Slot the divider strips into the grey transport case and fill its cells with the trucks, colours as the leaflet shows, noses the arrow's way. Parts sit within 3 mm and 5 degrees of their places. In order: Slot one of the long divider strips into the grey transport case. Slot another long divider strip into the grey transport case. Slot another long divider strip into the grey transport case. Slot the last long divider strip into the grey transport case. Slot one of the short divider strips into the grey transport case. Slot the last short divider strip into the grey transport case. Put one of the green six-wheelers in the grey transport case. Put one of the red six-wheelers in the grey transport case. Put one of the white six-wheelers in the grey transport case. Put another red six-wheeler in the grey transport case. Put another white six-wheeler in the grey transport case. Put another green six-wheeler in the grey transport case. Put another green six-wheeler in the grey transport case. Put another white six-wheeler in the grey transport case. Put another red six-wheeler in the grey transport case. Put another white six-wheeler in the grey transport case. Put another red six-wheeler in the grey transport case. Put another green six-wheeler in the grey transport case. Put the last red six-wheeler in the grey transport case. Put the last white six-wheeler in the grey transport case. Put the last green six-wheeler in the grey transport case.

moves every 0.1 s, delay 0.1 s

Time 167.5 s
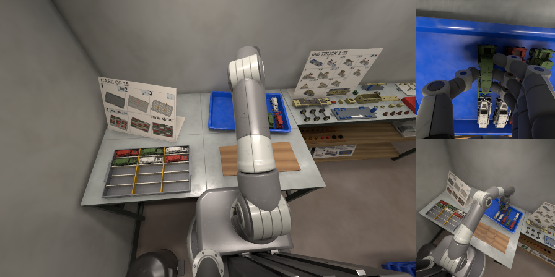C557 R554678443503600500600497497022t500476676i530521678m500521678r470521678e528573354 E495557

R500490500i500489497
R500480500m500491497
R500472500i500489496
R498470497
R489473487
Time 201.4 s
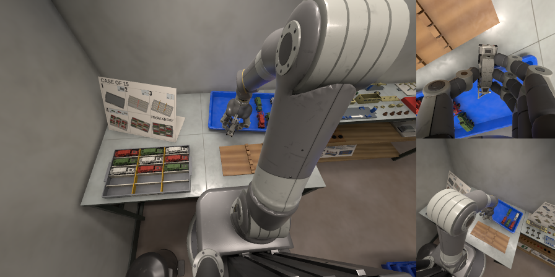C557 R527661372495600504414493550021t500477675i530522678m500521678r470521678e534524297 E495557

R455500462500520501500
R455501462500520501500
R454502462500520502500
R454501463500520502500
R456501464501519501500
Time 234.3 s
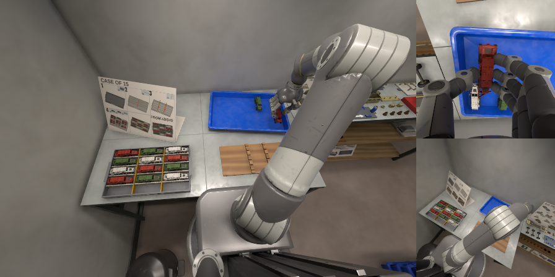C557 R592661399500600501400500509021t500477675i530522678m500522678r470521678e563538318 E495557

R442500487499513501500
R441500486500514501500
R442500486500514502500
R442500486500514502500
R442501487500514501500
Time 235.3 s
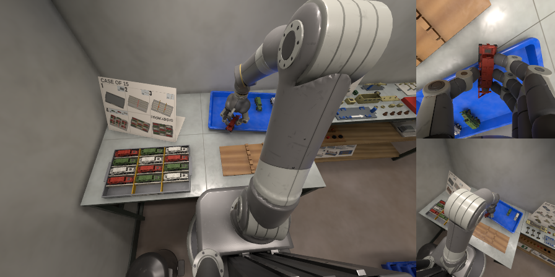C557 R527662383498600503419496559021t500477675i530522678m500522678r470521678e536527307 E495557

R444501481500514502500
R445501478501514502500
R446500474501514501500
R448500471501514501500
R451501468501514501500
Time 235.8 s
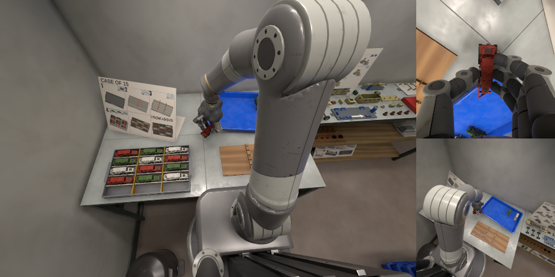C557 R496662371497600505438494578021t500477675i530522678m500522678r470521678e526525300 E495557

R454501463501515501500
R458501458500515501500
R464501453500514501500
R470502450501514501500
R476502445501515501500
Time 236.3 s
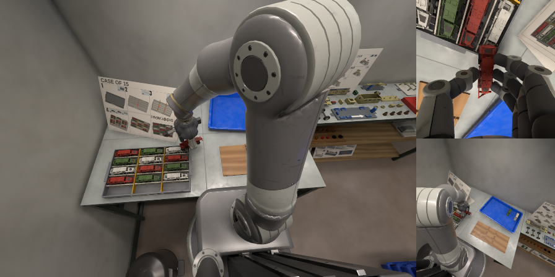C557 R473663348498600508462492592021t500477675i530522678m500522678r470521678e520523290 E495557

R481501443501515501500
R484501443501514501500
R485502443500513501500
R486502446500511501500
R488502452500508500500
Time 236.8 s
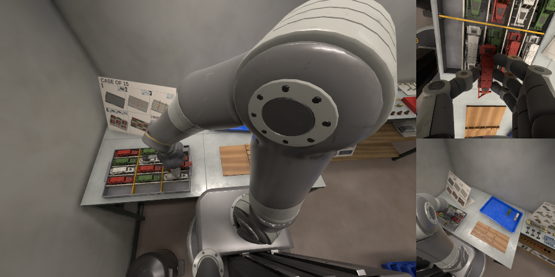C557 R463664316499599511487489599021t500477675i530522678m500522678r470521678e521521278 E495557

R492503465499504500500
R494503478
R497502489
hold
hold
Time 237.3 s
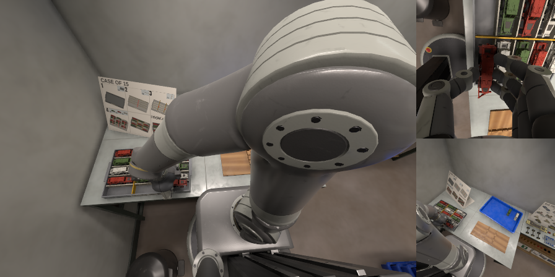C557 R459665302500599511493489599021t500477675i530522678m500522678r470521678e520521276 E495557

hold
hold
R500506501499499502500
R501513501499499504500
R501519500
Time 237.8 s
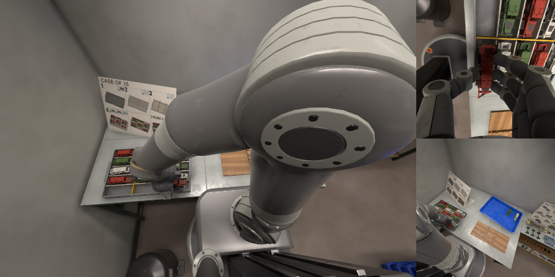C557 R459667302498600510492490599021t500477675i530522678m500522678r470521678e519521277 E495557

R500522500500500502500
R500520500
R501514500
R501507499500500500500
hold
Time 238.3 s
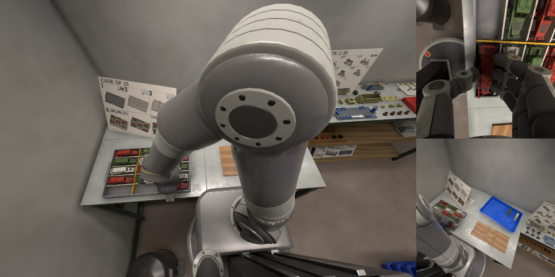C557 R459677302495599509492490599021t500477675i530522678m500522678r470521678e511523283 E495557

hold
Rt500513496i500492497m500491497r500492497
Rt500504499i500497499m500497499r500497499
Rt500499500i500501500m500501500r500501500
Rt500498500i500502500m500502500r500502500
Rt500498500i500502500m500502500r500502500
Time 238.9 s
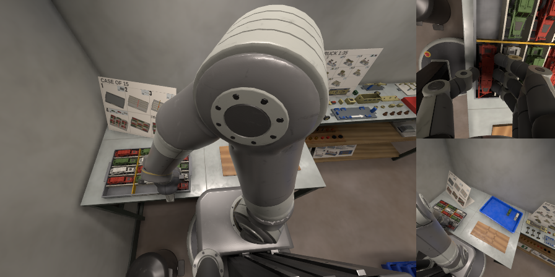C557 R459677302495599509492491599024t500476675i530523678m500523678r470523678e511523283 E495557

hold
R500499500
R500490501t500499500
R500481502m500501500r500501500
R501474510t500499500
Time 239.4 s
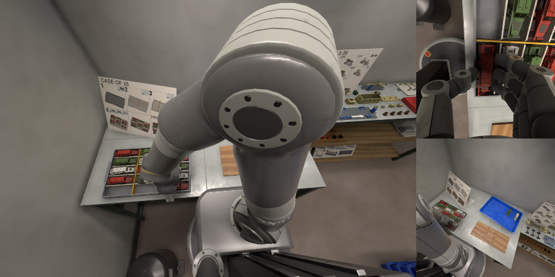C557 R459673303495599509492490599027t500474675i530524678m500524678r470524678e515522280 E495557

R501472522t500499500
R502473538500503500500
R504476550499506499500
R505479556499510499500
R507481557500513499500
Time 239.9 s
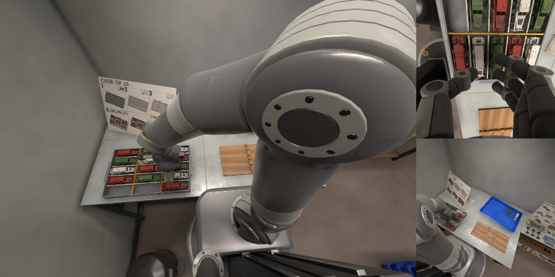C557 R461659324496600509501492600028t500474675i530524678m500525678r470525678e522521279 E495557

R511482557500515499500t500499501
R515483557500515500500
R519486556500515500500
R523488554500515500500
R528490552500515499500
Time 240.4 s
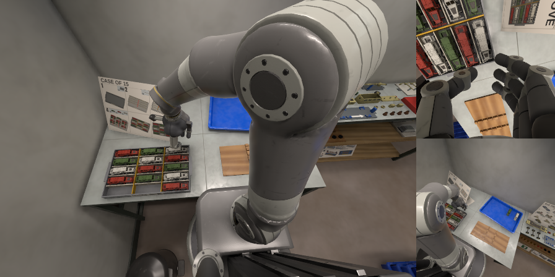C557 R470650356499600508529493595029t500473676i530524678m500525678r470525678e521523289 E495557

R533492550500515499500
R537495548500515500500
R541498545500515500500
R545500541500515500500
R547502537500515500500
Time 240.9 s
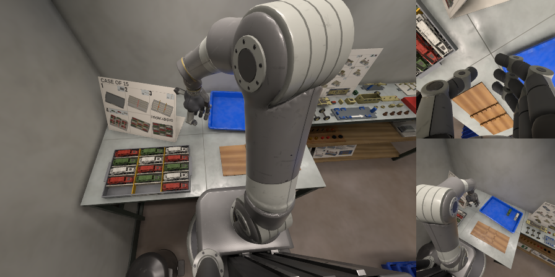C557 R491648381501600506556494583029t500473676i530524678m500525678r470525678e522526300 E495557

R549504533500515500500
R551506531500515500500
R553508529500515500500
R554509527499515500500
R554509525499515500500
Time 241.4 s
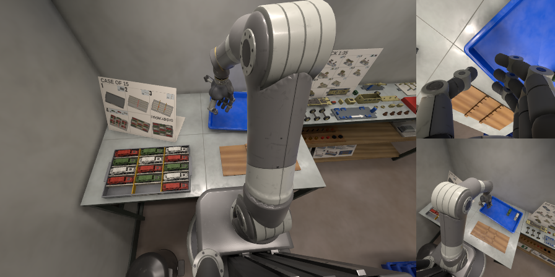C557 R520651399502600503577496563029t500473676i530524678m500525678r470525678e527531312 E495557

R554509525500515500500
R554509526500515500500
R554509526500515500500
R555509526500515500500
R554509525500515500500
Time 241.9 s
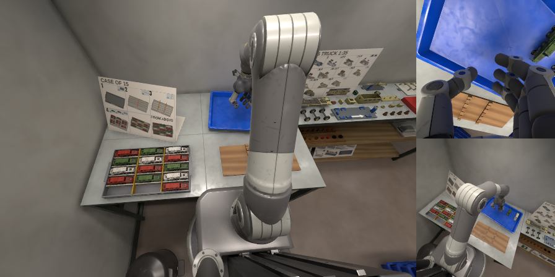C557 R551656413502600501592498538029t500473676i530524678m500525678r470525678e534539327 E495557

R554509525501515500500
R554510526501515500500
R555509526500515500500
R554509526500515501500
R554509525501514501500
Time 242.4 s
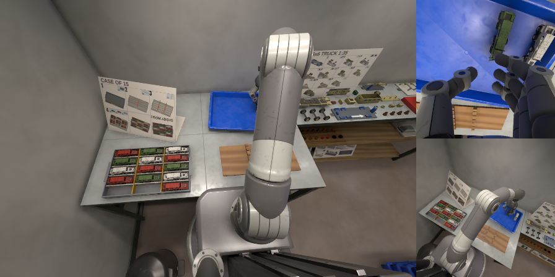C557 R581662427501600499600499510029t500473676i530524678m500525678r470525678e546555342 E495557

R553510525501513500500
R550511523501510500500
R543512520501505500500
R530512514501502500500
R517512509
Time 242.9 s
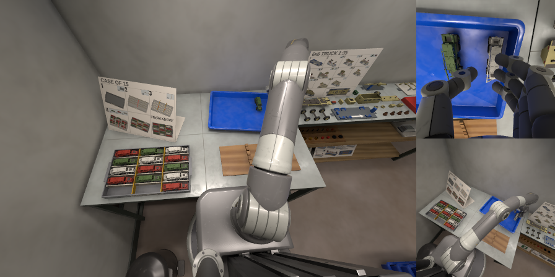C557 R605668438500600499600500494029t500473676i530524678m500525678r470525678e561578353 E495557

R506507504
R501502501
hold
hold
R500504501
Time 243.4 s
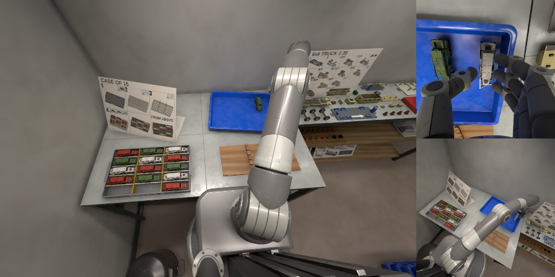C557 R607670440500600500600500494029t500473676i530524678m500525678r470525678e563580353 E495557

R500509500
R500514500
R500515500
R500513500
R500509500
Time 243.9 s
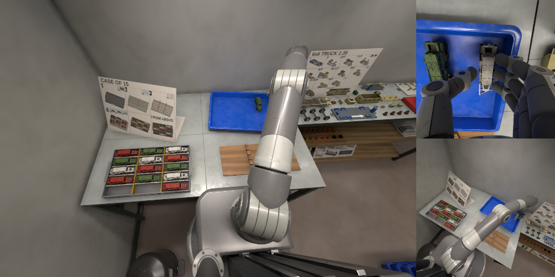C557 R607676440500600500600500494029t500473676i530524678m500525678r470525678e563583354 E495557

R501504499500501499500
R500501499
R500500500500500500500
hold
R500500500
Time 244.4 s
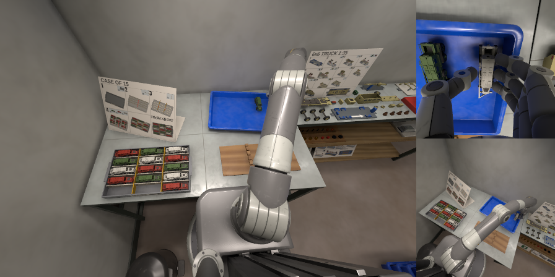C557 R608678440501600500600499494029t500473676i530524678m500525678r470525678e563584355 E495557

Rt500505500i500496500m500495500r500495500
Rt500506500i500495500m500494500r500494500
Rt500506500i500495500
Rt500502499i500499499m500499499r500499499
Rt500509496i500497498m500496498r500496498
Rt500516493i500493497m500492497r500492497
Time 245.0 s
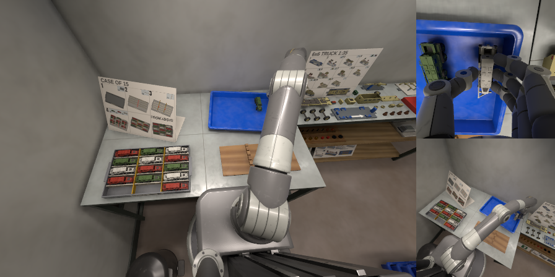C557 R607678440501600500600499494024t500475677i530522678m500522679r470522679e563584355 E495557

R500498500t500521492i500490497m500489497r500489497
R500489500r500489496
R500480500t500519493i500489497m500489496
R500473500t500518493
R498471498
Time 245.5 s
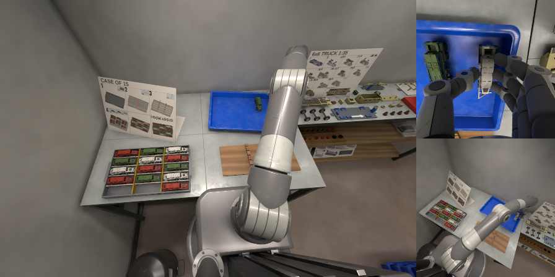C557 R608672440501600500600499494021t500477675i530522678m500522678r470521678e563580354 E495557

R488473491
R476478482500499500500
R466486475499497500500
R461494470499495500500
R458499467499492499500
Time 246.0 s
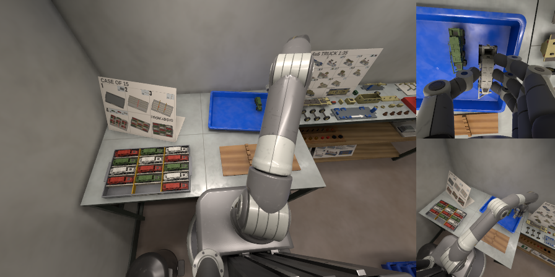C557 R596661431501600500600499497021t500477675i530522678m500521678r470521678e552560345 E495557

R454499464499488499500
R451499463499486500500
R451500463499485500500
R451500463500485499500
R451500462500485499500
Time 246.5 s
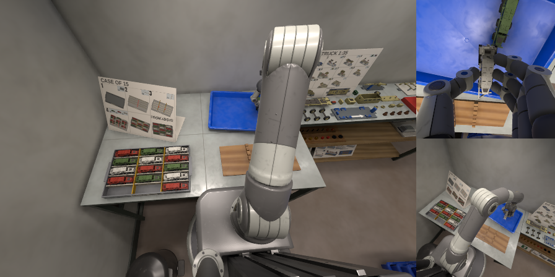C557 R570661411503600501598497521021t500477675i530522678m500521678r470521678e539540328 E495557

R451499462499485499500
R452500463499486500500
R452500463499486500500
R452500463499485499500
R451500462499485499500
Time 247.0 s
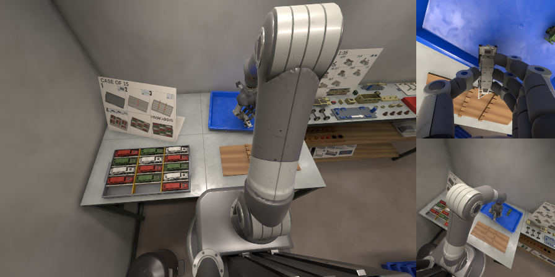C557 R543661390504600503588495548021t500477675i530522678m500521678r470521678e530529310 E495557

R451500463499486500500
R452500463500486500500
R452501463500485500500
R452501463500485500500
R452501463500485500500
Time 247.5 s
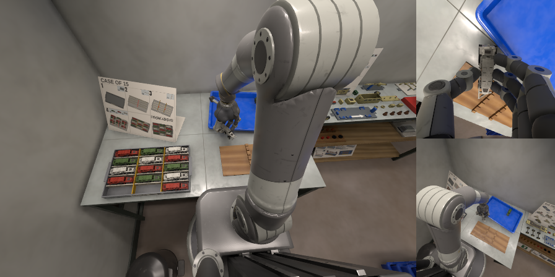C557 R516661369504600504570494571021t500477675i530522678m500521678r470521678e526523295 E495557

R452501462500486500500
R452501463500486500500
R451501463500486500500
R452501463500485500500
R452502462500485500500
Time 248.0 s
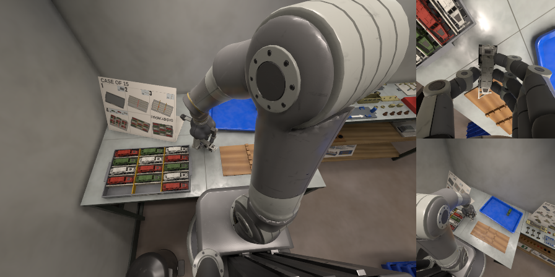C557 R489662348504600507548492588021t500477675i530522678m500521678r470521678e523522286 E495557

R451502463500485500500
R452502463500486500500
R452502463500486501500
R452502463500485501500
R452502463500485500500
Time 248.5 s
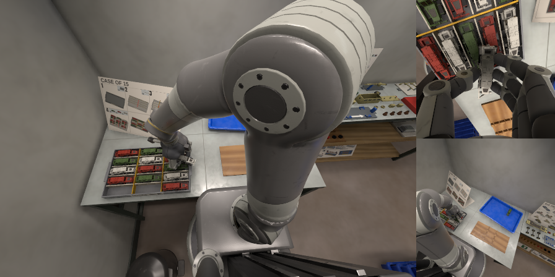C557 R461663327503600509521491597021t500477675i530522678m500521678r470521678e516523284 E495557

R452502463500486500500
R452502463500486501500
R454502465500488501500
R458502467500492501500
R466503473500495501500
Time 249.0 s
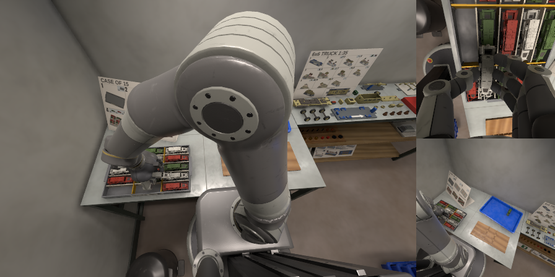C557 R435664307501599510496490599021t500477675i530522678m500521678r470521678e502527285 E495557

R476503481
R487502491
R496501497
hold
hold
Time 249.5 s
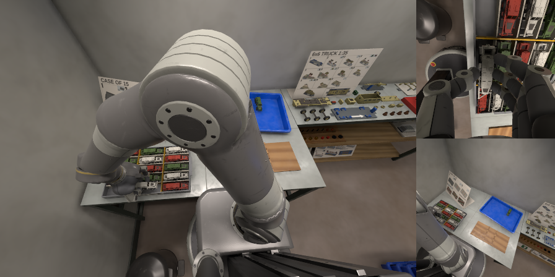C557 R426665300500599510493490599021t500477675i530522678m500521678r470521678e497529285 E495557

R500501501
R501506501499499500500
R501513501499499501500
R501520500
R501522500
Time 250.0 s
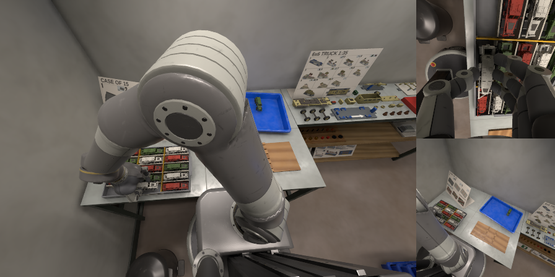C557 R426670300499600509492491599021t500477675i530522678m500521678r470521678e494530286 E495557

R501519500
R500513499
R500506499
hold
Rt500517494i500488496
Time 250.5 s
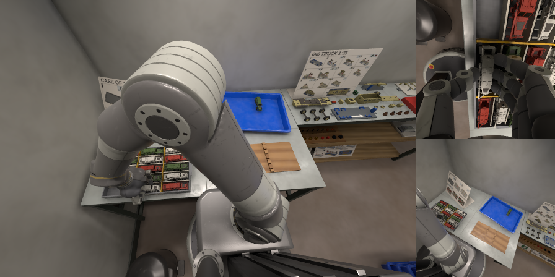C557 R426677300499600509492491599021t500477675i530522678m500522678r470521678e491533288 E495557

hold
Rt500513496i500491497m500491497r500492497
Rt500504499i500497499m500497499r500497499
Rt500499500i500501500m500501500r500501500
Rt500498500i500502500m500502500r500502500
R500501500t500497500i500503500m500503500r500503500
Rm500502500r500502500
Rt500498500
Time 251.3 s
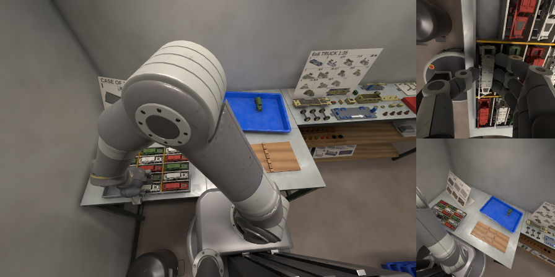C557 R426677300499600509492491599026t500476675i530525678m500524678r470524678e491533288 E495557

hold
R500499500t500498500
R500491500
R502481502
R509477508
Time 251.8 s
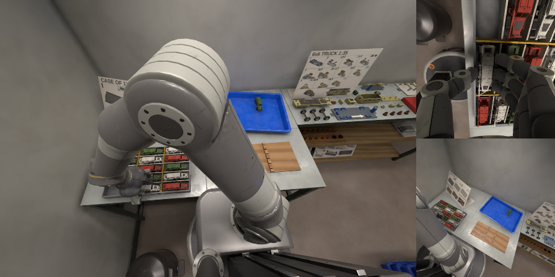C557 R427673300499600510492490599028t500474675i530525678m500525678r470525678e494531287 E495557

R519478516
R530486528500503500500
R540493537500507499500
R545497540499511499500
R545498540499514500500
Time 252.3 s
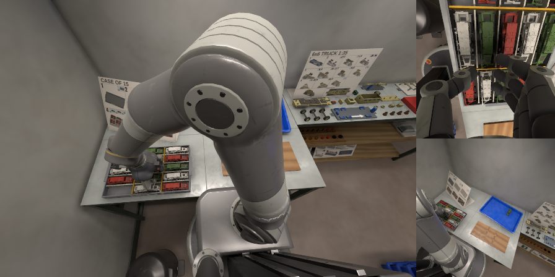C557 R444666316500600509502491600029t500473675i530525678m500525678r470525678e508525287 E495557

R545499541499515500500
R544499541499515499500
R544499541500516499500
R545499541500516500500
R545499541499516500500
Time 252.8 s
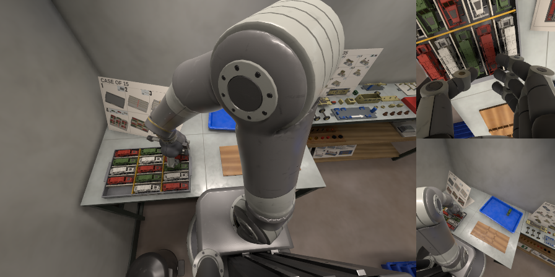C557 R469665339501600507532493595029t500473675i530525678m500525678r470525678e517523289 E495557

R545499541499516499500
R545499541500516499500
R544499540500516500500
R544499541500516500500
R545500541500515500500
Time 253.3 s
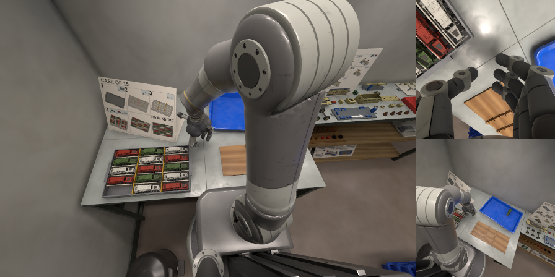C557 R494665362503600504559495580029t500473675i530526678m500525678r470525678e522525297 E495557

R545500540500515500500
R545499541500516500500
R544500541500516500500
R544501540500516500500
R545500540500516500500
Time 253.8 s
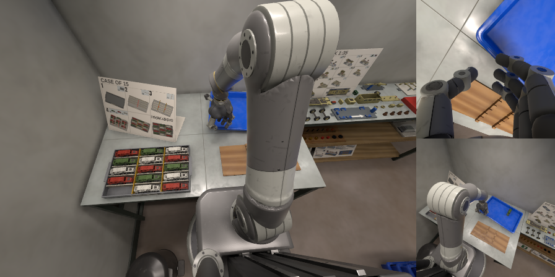C557 R519665384503600502581496559029t500473675i530526678m500525678r470525678e526530310 E495557

R545500541500515500500
R544501541500515500500e514516529
R544501541500516500500
R545501541501516501500
R545501541501516501500
